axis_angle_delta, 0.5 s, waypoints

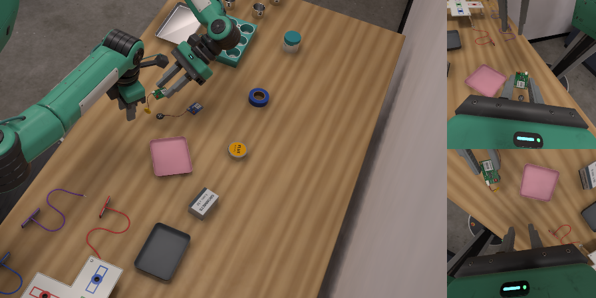R 527 -96 971, 0 1 -100, 73 -69 -1, 30. L 587 30 936, -57 -61 -56, -73 68 1, 29. Camera 867 -994 2127, -6 59 -80, 97 22 9

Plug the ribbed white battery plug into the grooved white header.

right position: 0.7 -12.1 2.5; rotation: -0.78 0.63 -0.09 0.3
left position: 3.9 -7.0 -0.4; rotation: 0.67 -0.66 -0.34 2.6; gripper: 1.5
